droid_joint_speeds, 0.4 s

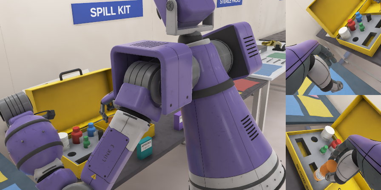R joints 86 36 -81 121 42 -72 53, 439 0 169, 0 0 -100, 84 54 0, 26, tips 15 23 125, 24 65 126, 6 63 125, -10 43 56. L joints 18 39 29 122 62 -96 -17, 386 359 203, 1 0 -100, -91 42 -1, 50, tips 15 -14 124, 24 -79 125, 6 -80 125, -10 -40 66. Torso joints 483. Base. Camera -368 647 649, 65 -68 -35, -73 -68 -4

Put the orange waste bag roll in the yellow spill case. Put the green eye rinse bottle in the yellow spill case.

[0.09, -0.61, -0.05, -0.51, 0.07, 0.07, -0.19, 0.88, 0.000, 0.000, 0.000, 0.000, 0.000, 0.000, 0.000, 0.000, 0.000, 0.000, 0.000, 0.000, 0.01, 0.01, 0.01, 0.01, 0.01, -0.01, 0.01, 0.48, 0.000, 0.000, 0.000, 0.000, 0.000, 0.000, 0.000, 0.000, 0.000, 0.000, 0.000, 0.000, -0.003, 0.000, 0.000, 0.000]
